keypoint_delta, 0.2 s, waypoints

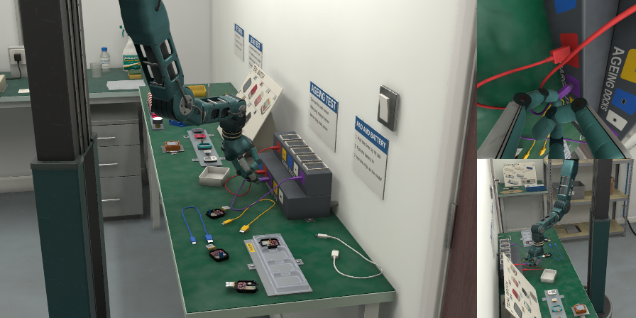R 63 729 1775, 54 83 -13, 68 -51 -53, 9, tips 0 -6 148, -18 -11 99, -10 6 151. Base. Camera 775, 0 35 94, 100 -1 0

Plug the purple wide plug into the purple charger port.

R504500504506496499500500504t500513492i500500501m518490487 B500500500
